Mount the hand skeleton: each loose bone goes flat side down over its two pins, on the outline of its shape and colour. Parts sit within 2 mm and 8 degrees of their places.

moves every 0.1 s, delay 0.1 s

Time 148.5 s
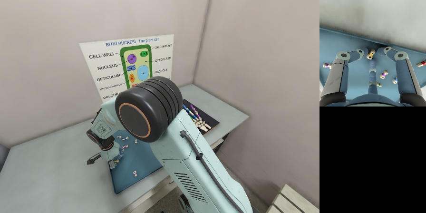C540 R440658321500600500477500597023t500481647i518510646m483510647e496536291

Rt500504498i495497498m506497498
Rm505497498
hold
R500497500t500497502i499500502m497501502
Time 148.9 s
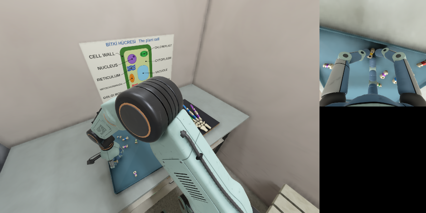C540 R440658321500600500477500597015t500484645i513507644m487508645e496536291

R500493500
R500489500t500497501i499500502
R500488500t500501500i499500500m501499500
R500492500t500505498i496498497m506497497
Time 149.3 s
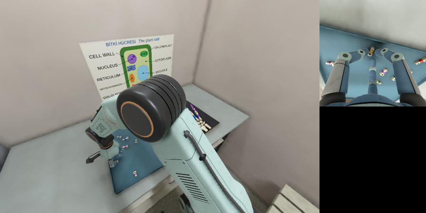C540 R440654321500600500477500597018t500481647i513507647m485508647e498534290

Rt500505500i498499500m505498500
Rt500504501i499499501
Rt500503501
Rt500502499i497498499m503498499
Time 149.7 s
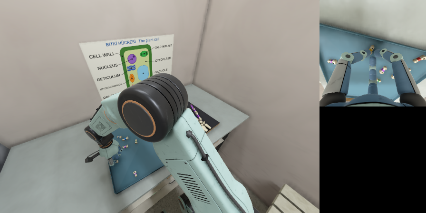C540 R440653321500600500477500597010t500486647i511506647m489507647e498534289

Rt500501500i499500500m500499500
R500499500t500491500i509505500m491505500
R500496500t500489500i511506500m489506500
R500494500i509505500m491505500
hold
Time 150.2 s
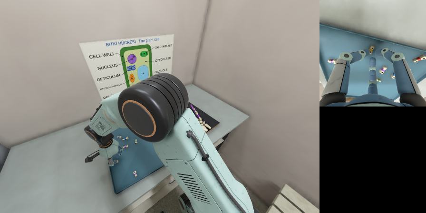C540 R440652321500600500477500597025t500479646i517510646m483510646e499534289

R500499500
hold
hold
R500505500500499500500
R500510499500498500500
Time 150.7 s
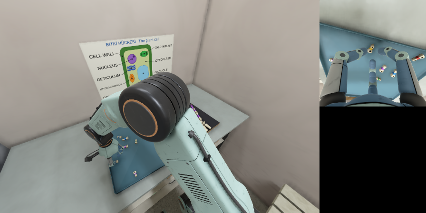C540 R440652321500600500476500597030t500477646i520511646m480511646e499534289

R500512499
R500513499500499500500
R500510500
R500506500
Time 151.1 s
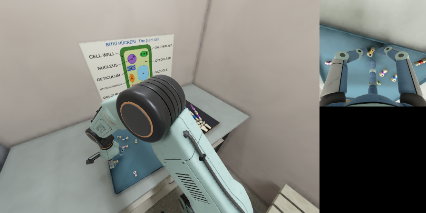C540 R440657321500600500474500597030t500477646i520511646m480511646e497536290

R500503500
hold
hold
Rt500511500i491495500m510495500
hold
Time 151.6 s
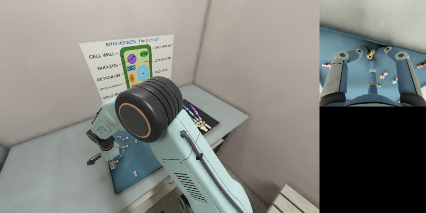C540 R440658321500600500474500597030t500477646i520511646m480511646e496536291

Rt500501499i498499499m502499499
Rt500502498i495497497m505497497
Rm504497498
hold
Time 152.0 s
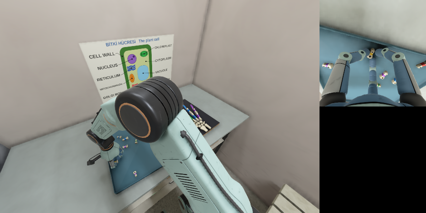C540 R440658321500600500474500597016t500483646i513508645m486508646e496536291

Rt500502500i499499500m502498499
hold
hold
hold
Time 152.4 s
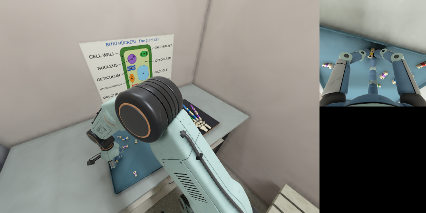C540 R440658321500600500474500597012t500484646i510506644m488508645e496536291

R500498500
R500495500
R500492500
R500489500
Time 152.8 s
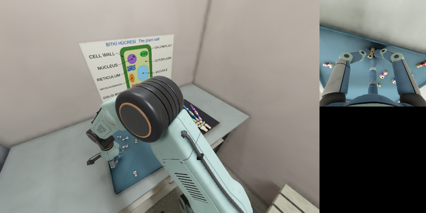C540 R440657321500600500474500597012t500484646i510506645m488508645e497535290

R500489500
hold
hold
hold
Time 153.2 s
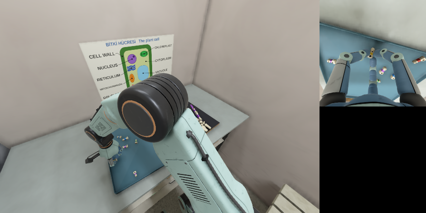C540 R440654321500600500474500597012t500484646i510506645m488508645e498534289

R504487505500502500500
R510475512500504500500
R519474523500507500500
R527480533500510500500m501497499
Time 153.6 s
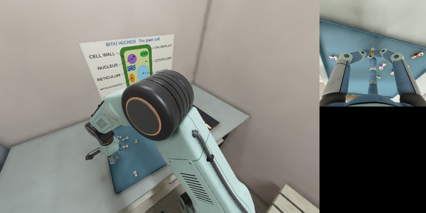C540 R443647325500600500478500598012t500484646i510506645m488508645e503531289

R534487542500512499500
R539492547500514499500
R540497548500515500500
R540499549500515500500
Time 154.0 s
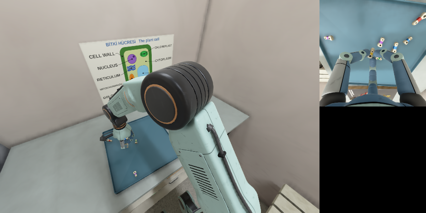C540 R459642343500600499498501600012t500484646i510506645m488507645e511529295

R539500547500515500500
R539501548500515500500
R540500548500515499500
R541500549500515499500
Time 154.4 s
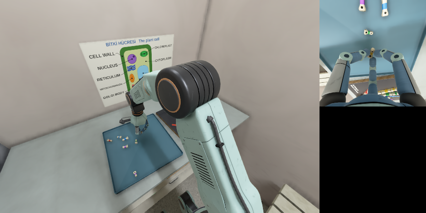C540 R476642364499600499521502598012t500484646i510506645m488507645e516533304

R540500548501515500500
R539501547501514500500
R539500548500514499500t500503499i499500500
R539501548500515499500
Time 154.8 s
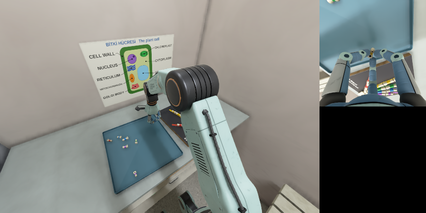C540 R494641385499600499542502591012t500484646i510506645m488507645e521540315

R540503549501516500500
R540504548501515500500t500503499
R540506547501514500500
R537507544501514500500
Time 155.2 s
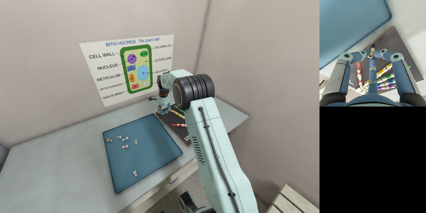C540 R512643407499600499562502579011t500485646i510506645m488507645e528554328

R531508538500512500500
R524509530500509500500
R516509521501506500500
R510508513501504500500
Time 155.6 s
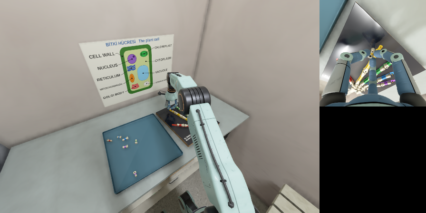C540 R524646422498600498574503567011t500485646i510506645m488507645e534570338

R504506505
R501504502
hold
hold
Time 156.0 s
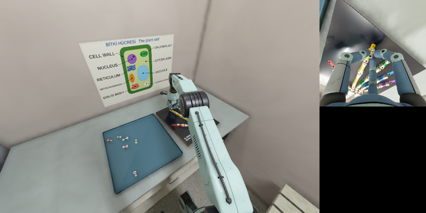C540 R526649424498600499576502566011t500485646i510506645m488507645e535573339

hold
R499503500502499500500
R499506501502498500500
R499506501
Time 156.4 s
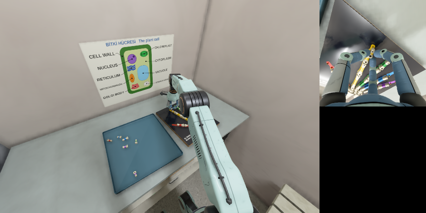C540 R526650424498600501575501566011t500485646i510506645m488507645e535572339

R499507500501499500500
R499506500
R500505500
R500505500
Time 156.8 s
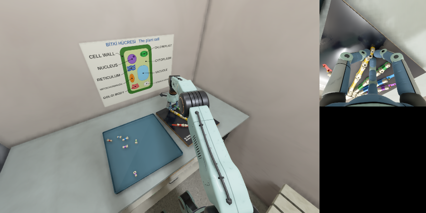C540 R526652424498600502574500567011t500485646i510506645m488507645e534572339

R500505500
hold
hold
Ri499499500m502498500
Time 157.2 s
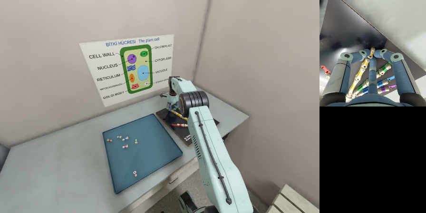C540 R526654424498600502574501567011t500485646i510506645m488508645e534572339

Rt500501500i500499500m501499500
R500500500t500499500i501501500m499500500
Rt500497500i503502500m497502500
Rt500495500i505503500m495502500
Rt500492500i508504501m492504500
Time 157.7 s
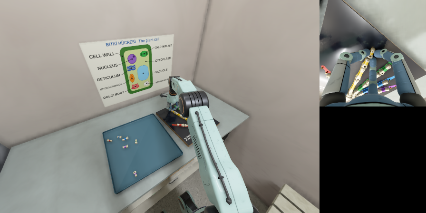C540 R526654424498600502574501567014t500484646i510506645m487508646e534572339

Ri508504502m491504501
Rm492504501
Ri504502501m493503501
hold
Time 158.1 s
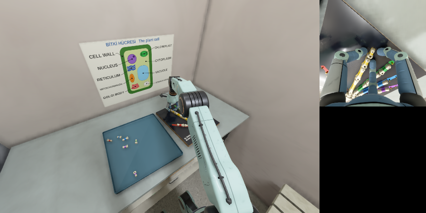C540 R526654424498600502574500567031t500476646i519511646m479512646e534572339

hold
R501500501
Rm498501501
Rm500500501
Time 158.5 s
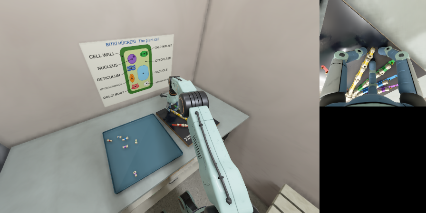C540 R526654424498600502574500567035t500476646i521512646m476513646e535572339

R501500501
R501498501m501500501
R500495500m502500501
R500489500m503499500
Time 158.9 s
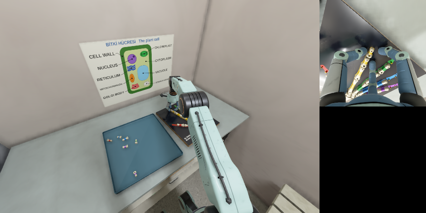C540 R526653425498600502574500567035t500476646i521512646m476513647e535572339

R499486499
R496484497500496500500m502499499
R491483494500491500500
R483485488499482500500
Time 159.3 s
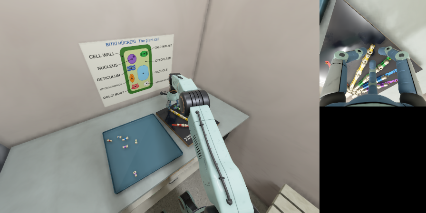C540 R525647424498600502571500570033t500476646i521512646m479512647e534568337

R476489483499474499500
R469493479500468499500
R464495476500463500500
R464497475499462500500
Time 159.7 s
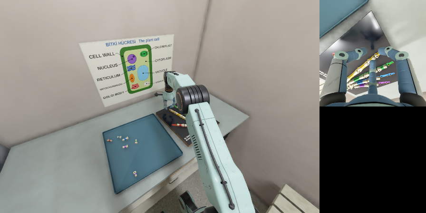C540 R513642416498600501536500593032t500476646i521512646m479512647e528559331

R465500475499462500500
R463501475500461500500
R463500475500461500500
R464499476500462500500
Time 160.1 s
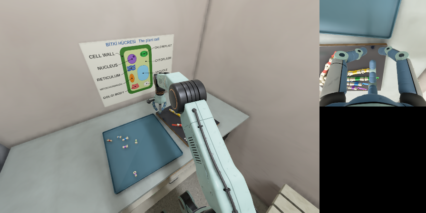C540 R499642406498600499485500599032t500476646i521512646m479512647e522554326

R464500476500462500500
R463500475500461500500
R464500475500461499500
R464499476500461499500
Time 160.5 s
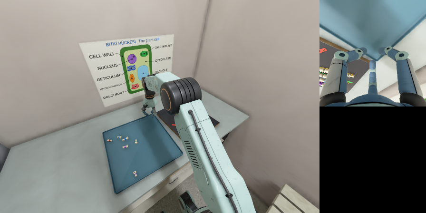C540 R481642394500600499428500569032t500476646i521512646m479512647e513549319

R464500476500462500500
R464501476500462500500
R464500476500462500500
R464499476499462500500
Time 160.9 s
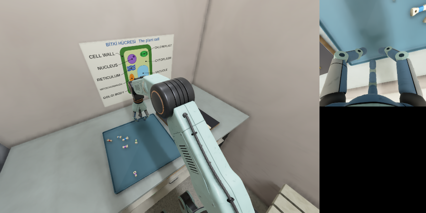C540 R465642384501600500402501518032t500476646i521512646m479512647e507548314

R463500475500461500500
R463500476500461501500
R464500476500462501500
R464503476500462500500
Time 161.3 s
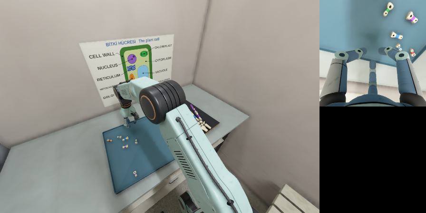C540 R451642374501600500406501466032t500476646i521512646m479512647e501548311

R463507475500462500500
R464509476500463500500
R465511477500463500500
R470512481500469501500
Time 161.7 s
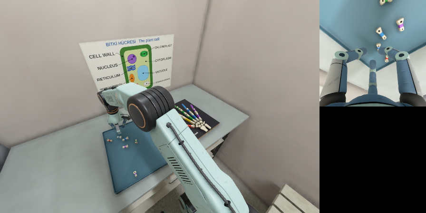C540 R435644364501600500440501420032t500476646i521512646m479512647e494552307

R477513485500476501500
R485513490500484500500
R491513494500491500500
R496509498500496501500
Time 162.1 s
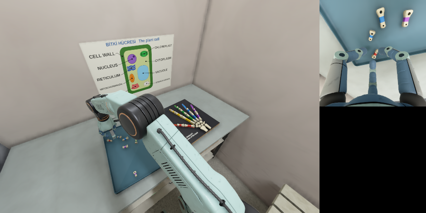C540 R425650357501600500474500403032t500476646i521512646m479512647e487557305

R499504499
hold
R500501500
hold
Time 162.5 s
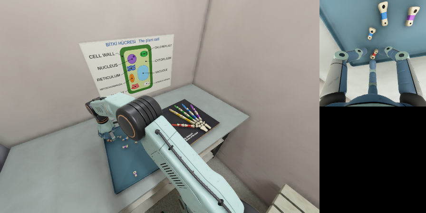C540 R423652356500600500477500403032t500476646i521512646m479512647e486558305

hold
hold
R500501500
R500503500
R500506500
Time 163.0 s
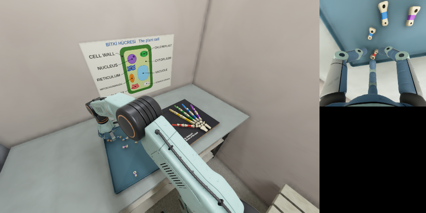C540 R423653356500600500477500403032t500476646i521512646m479512647e486558305

R500507500
R500506500
R500505500
R502503501
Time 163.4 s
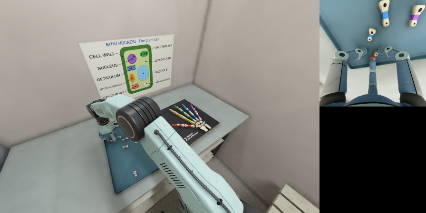C540 R423656356500600500477500403032t500476646i521512646m480512646e486559306

R504502503
R507501505
R509501506
R508502505
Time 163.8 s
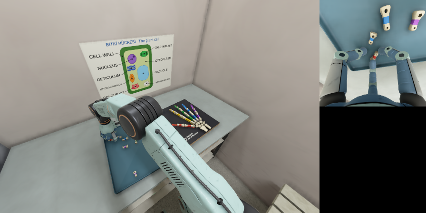C540 R426656358500600500477500403032t500476646i521512646m480512646e487558307

R506502503m499500501
hold
Rm498501502
hold
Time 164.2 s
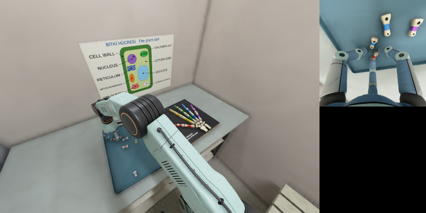C540 R427656359499600500477500403031t500476646i521512646m481511646e488558307

Rm497502502
R500501500i499500500m499501501
R500499500t500503499i495497498m504498499
R500496500
R500490500
R499487500500499500500t500499501i503502501m497502501
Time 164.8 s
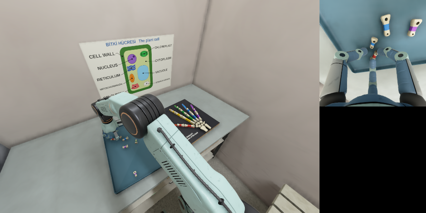C540 R428655359500600500477500403024t500478645i517510645m484510645e489557307

R496491496500498500500
R493498492500497499500
R492501492500497499500
R493501493500497500500
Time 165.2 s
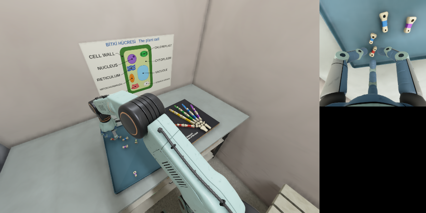C540 R426652357500600500480500402030t500477646i520511646m481511646e487556305

R496501496
R498502499
hold
hold
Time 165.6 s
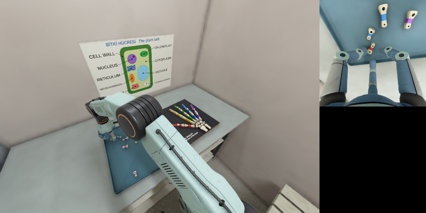C540 R424652355500600500482500402030t500477646i520512646m480512647e487557305

hold
R501504500500497500500
R502509500500494500500
R501512500500495500500
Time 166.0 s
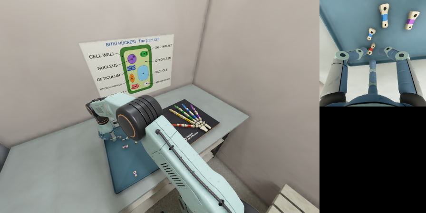C540 R424654355500600500487500401030t500477646i520512646m480512647e487557305

R501512500
R500509500
R500506500
R500503500
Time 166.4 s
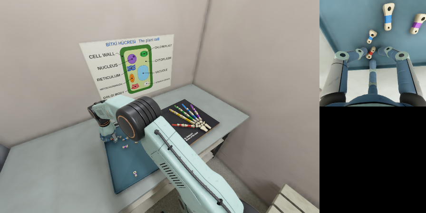C540 R424658355500600500489500401030t500477646i520512646m480512647e486559306

hold
hold
Rt500511500i491495500m509494500
hold
Rt500501500i499499500m502499500
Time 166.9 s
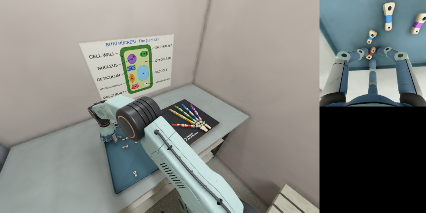C540 R424658356500600500488500401017t500484647i515509647m485508647e486559306

Rt500503498i496497497m505497497
Ri497498498
Ri496498499m505497498
hold
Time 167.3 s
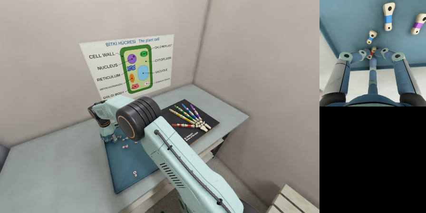C540 R424658355500600500488500401014t500484646i512507645m487508646e486559306

hold
R500498500
R500495500m503496498
R500491500
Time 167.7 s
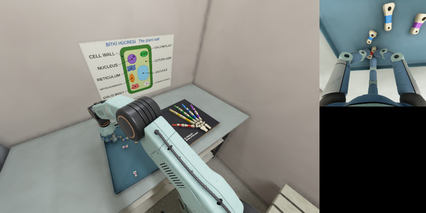C540 R425658355500600500488500401013t500484646i511506645m488509646e486559306

R500488500
R500490500
hold
R500499500
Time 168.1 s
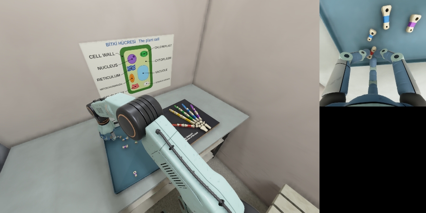C540 R425654355500600500488500401013t500484646i511506645m488508646e487557305

hold
hold
R505487501499504500500
R511476503499509500500m502496499
R521475507500517500500
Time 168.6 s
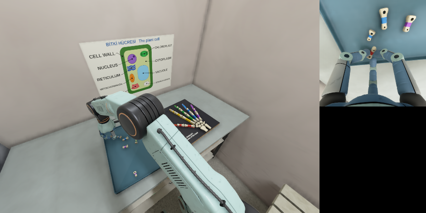C540 R426650356500600500484500401013t500484646i511506645m488508646e488556305

R530480509500526500500
R538487511500532500500
R542493513500536499500
R544497513499538499500
